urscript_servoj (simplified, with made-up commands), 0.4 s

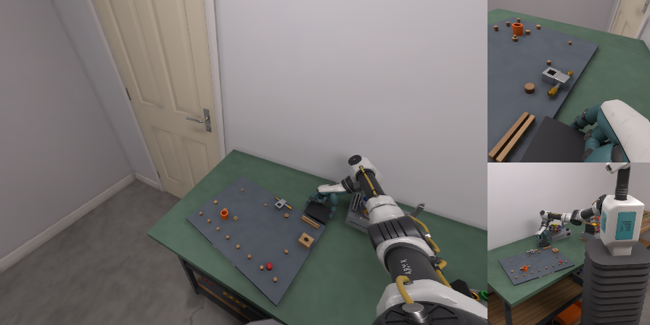R joints 31 49 47 84 -91 -53, 411 -509 888, -23 37 -90, 86 52 -1, 57, tips 15 -1 124, 15 98 126, 7 44 65, -9 41 58, -21 40 52. Torso joints 409. Base. Head -22 38. Camera 75 -39 1524, 72 -29 -62, -38 -93 0
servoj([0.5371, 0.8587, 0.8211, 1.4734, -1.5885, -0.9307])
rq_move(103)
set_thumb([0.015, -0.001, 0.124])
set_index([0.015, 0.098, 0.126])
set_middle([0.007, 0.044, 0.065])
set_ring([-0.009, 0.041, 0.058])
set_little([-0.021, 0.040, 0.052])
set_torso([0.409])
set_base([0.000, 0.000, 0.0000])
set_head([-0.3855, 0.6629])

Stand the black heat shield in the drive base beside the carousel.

servoj([0.4996, 0.8907, 0.9054, 1.5191, -1.5926, -0.8699])
rq_move(142)
set_thumb([0.015, 0.020, 0.125])
set_index([0.016, 0.078, 0.127])
set_middle([0.007, 0.045, 0.063])
set_ring([-0.010, 0.041, 0.057])
set_little([-0.021, 0.041, 0.052])
set_base([0.000, 0.000, 0.0001])
